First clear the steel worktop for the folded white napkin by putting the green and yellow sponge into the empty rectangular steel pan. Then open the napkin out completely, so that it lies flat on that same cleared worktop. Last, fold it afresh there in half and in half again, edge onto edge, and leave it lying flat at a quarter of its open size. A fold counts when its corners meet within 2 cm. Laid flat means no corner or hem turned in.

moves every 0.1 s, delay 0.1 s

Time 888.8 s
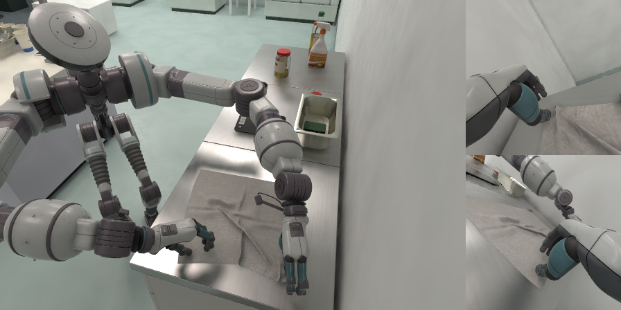C541 R472692371533594511589466529034t521532653i530586655m506586655e322652377 L537692345501591458498542591034t521469653i530414654m506414655e515644502

R485501502t500496500e484498499 Lt501504501
R484501502
R485501503t500497500
R485501503 Lt500505501
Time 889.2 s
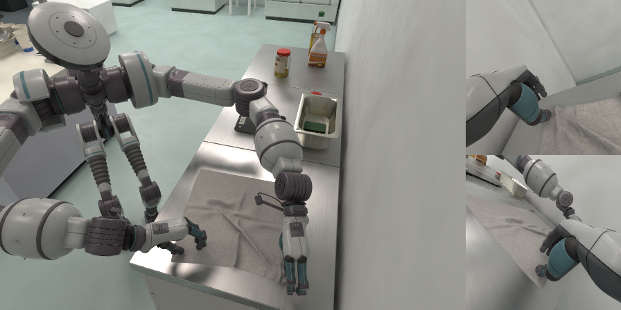C541 R465691372533594510589466529036t521530653i530586655m506586655e316651377 L537692345501591458498542591035t521469653i530414654m506414655e515644502

R485501503500499500500t501498500
R485501502
R486501502
R489501502 L500505500t501505501
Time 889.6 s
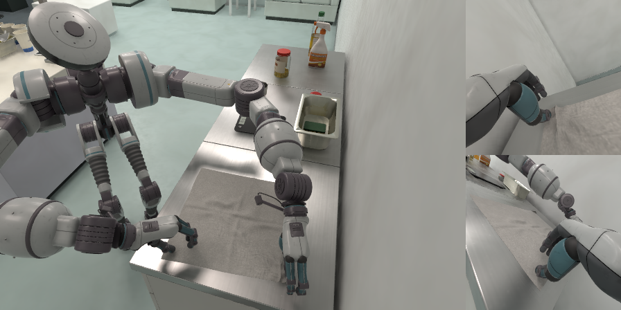C541 R459691373533594510589466529037t522529653i530586655m506586655e309651376 L537692345501591458498542591035t521469653i530414654m506414655e515644502

R494501501
Lt501506501
hold
Rt500499501 Lt501507501
R500500500t500496501i500503500m500503500 L500502500t501509501i500498500m500498500
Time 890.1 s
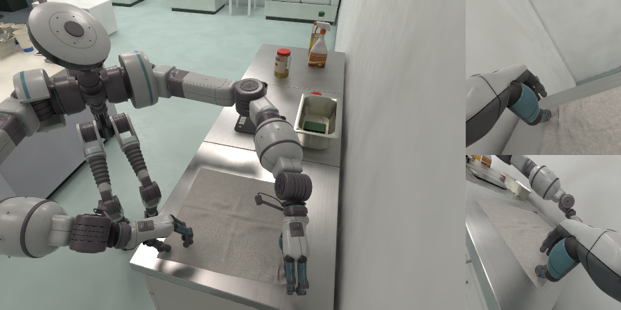C541 R456691374533594511589466530037t522529653i530586655m506586655e305651377 L537692345501591457498543590035t521469653i530414654m506414655e515644502

R500496500t500492501i500506500m500506500e499493500 L500492500t501513500i500495500m500494500
R500490499t500491501 L500479502500499500500t501515500i500495500
R500484499t500494500 L498468512501497500500t500507500
R500482500t500500499 L496465525503494501500t499498500
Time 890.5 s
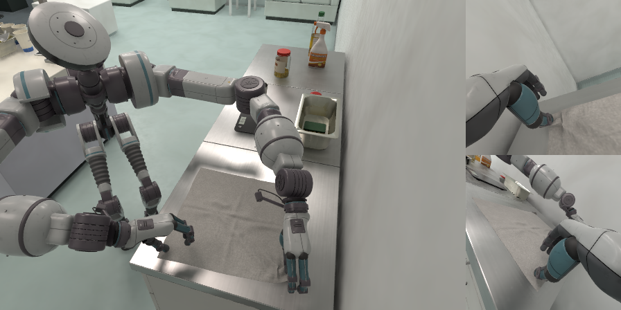C541 R456689373533594511589466530050t522522654i530592655m506592655e305649377 L537686345501591458497542591053t522482654i530409654m506409655e516641503

R503479500e501495500 L494473537504490501500t499494500e507458536
R506479497500501501500t500502500e507485500 L494483545505487502500e505461542
R509484496499504503500 L494489549506486502500e505470545
R511488495499507505500 L495488549506487502500
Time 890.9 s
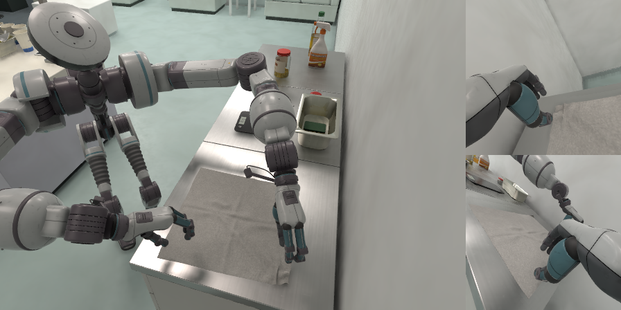C541 R458680372532594510590466528049t522523653i530592655m506592655e307645376 L535676362506593464482537591049t521477654i530408654m506408655e518625517

R512493495499507505500 L494488549506487503500
R513493493499507505500 L494487548507486503500
R514495492499508505500 L494488548507486502500
R514495492499508505500 L494489548507486502500e501496535
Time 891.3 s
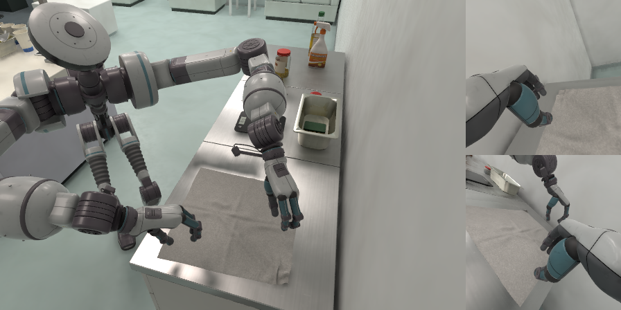C541 R463677370525597506595474519049t522523654i530592655m506592655e313636377 L533671384510596473462529588048t521477654i530408654m506408655e520618535

R515495493498508505500 L492491549507486503500e501501532
R516495493498508506500 L491493547507486503500
R516496493499507506500 L491496543506485503500
R516496493499507505500 L490500539505483504500
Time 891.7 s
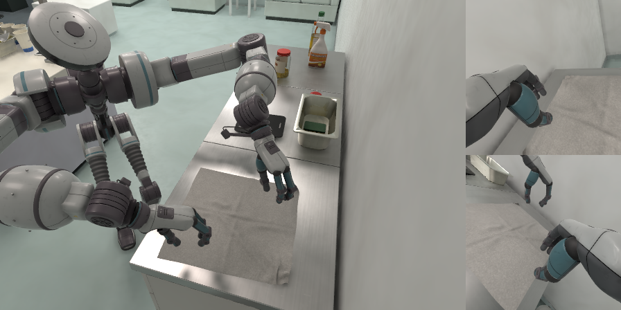C541 R469675366518598502598482507049t522523654i530592655m506592655e321627378 L529667405511598482444521580048t521477654i530408654m506408655e520618550

R517497492499508504500e522481507 L489503538504483505500
R519496492499508504500 L488503538504483505500
R521496494499508505500 L488503538505483504500e499503512
R521497494500508505500 L488505538505483504500e499504511
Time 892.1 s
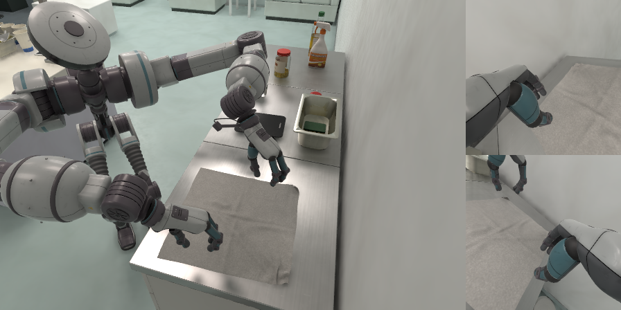C541 R476673363511599500599489496049t522523654i530592655m506592655e332620381 L525668422509599488424514563048t521477654i530408654m506408655e520618560

R522498493500508504500 L488505537505483505500e499503511
R522497493500508504500 L488504537505483505500e499502511
R520498495500508504500 L488504538505483505500e499503511
R518497495499507503500 L489503538504483505500e499506511
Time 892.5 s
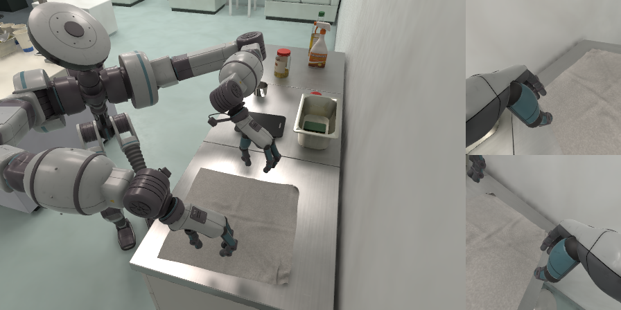C541 R485672360504600501599496484049t522523654i530592655m506592655e345616386 L519670438505600495410507543048t521477654i530408654m506408655e519621566

R515498496499506503500 L490503533504485504500
R512499497500505502500 L492503525504489503500
L495502513503494502500
R501500499
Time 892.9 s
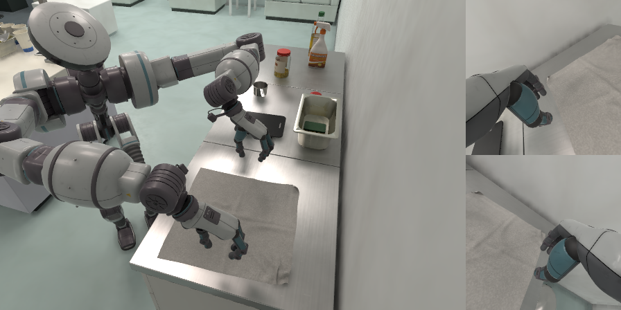C541 R491671359500600501597500476049t522523654i530592655m506592655e355614390 L516672451501600498403501525048t521477654i530408654m506408655e519623571

R500500499499500500500
R500500500
hold
L500500500
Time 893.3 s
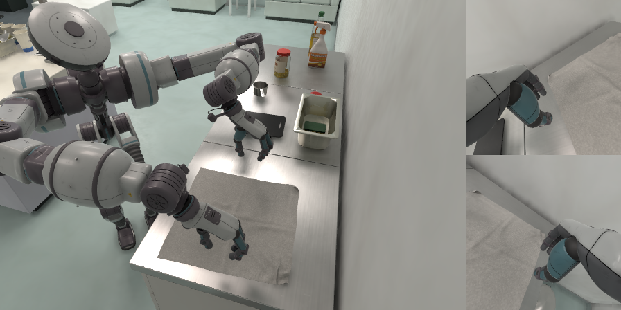C541 R491671359500600500597500476049t522523654i530592655m506592655e355613390 L515672452500600499403500524048t521477654i530408654m506408655e519623571

hold
L500499501
L500499501
hold
hold
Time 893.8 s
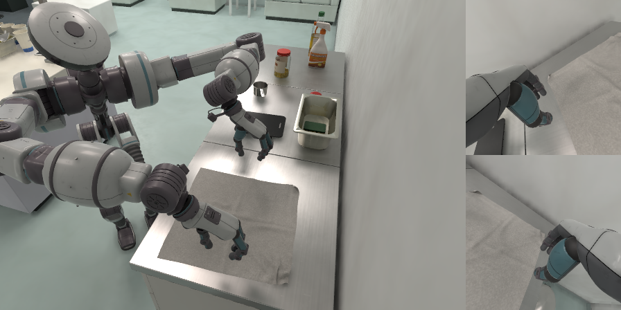C541 R491671359500600500597500476049t522523654i530592655m506592655e355613390 L515671452500600499403500524048t521477654i530408654m506408655e519623571

L501500499500501500500t500499500m500501500
L504501497500507500500t500496500i500503500m500504500
L509503495500514500500t500492500i500507500m500508500
L511504494500518500500t500490500i500510500m500510500
L511504493500518500500t500489500i500511500m500511500
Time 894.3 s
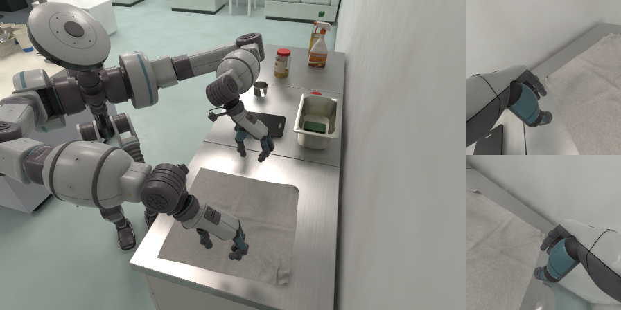C541 R491671358500600500597500476049t522523654i530592655m506592655e355613390 L517672450500600500406500534041t522473654i530411654m506412655e519625573

L511504493500518500500t500489500i500510500m500506500
L511504493499518500500t500496500i500504500m500506500
L511505493499518500500t500496500i500504500
L511505493499518500500t500494498i500504499m500504499
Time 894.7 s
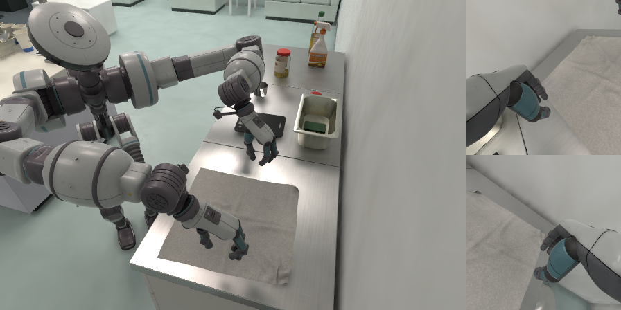C541 R491671358500600500597500476049t522523654i530592655m506592655e355613390 L522674447500600500419500558018t522461654i530423654m506422655e518629578

L511504493499518500500t500498500i500501500m500501500
L511504493499518500500i499500500
L511504494499518500500
L511504494499518500500
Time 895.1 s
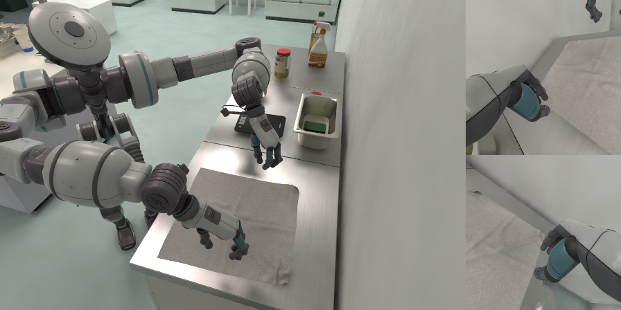C541 R491671359500600500597500476049t522523654i530592655m506592655e355613390 L526675444500600500437500578013t522459653i530425654m506425655e518631580

L511504493500518500500
L511504493500518500500
L511504493499518501500
L511504493499518501500
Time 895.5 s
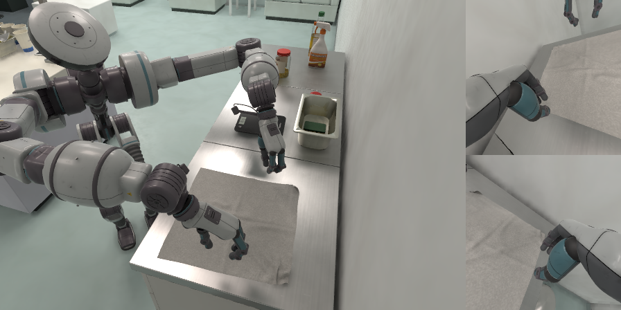C541 R491671359500600500597500476049t522523654i530592655m506592655e355613390 L531677441501600500461500592014t522459654i529425654m506425655e518632580

L511504493500518500500e503501491
L511504493500518500500
L511505493500518500500
L511504493500518500500
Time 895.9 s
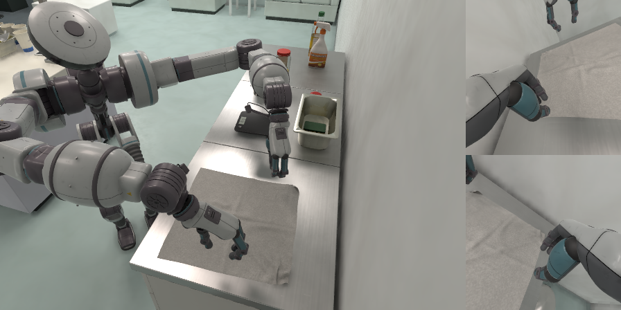C541 R491671359500600500597500476049t522523654i530592655m506592655e355613390 L536679438500600500487500599014t522459654i529425654m506425655e519632577

L511504493499518500500
L510504493500518500500
L511504493500518500500
L511504492500518500500
